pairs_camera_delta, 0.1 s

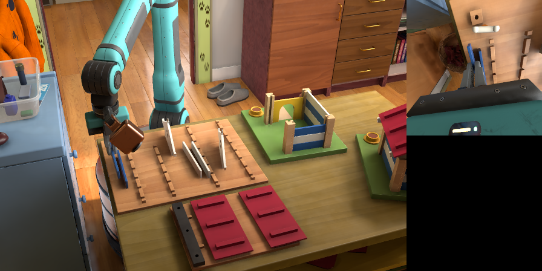R -255 39 1336, 1 82 57, 95 -18 26, 5. Camera 839, -1 -83 -56

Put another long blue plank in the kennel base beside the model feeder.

position x=+12 y=-48 z=-28 grip=-5
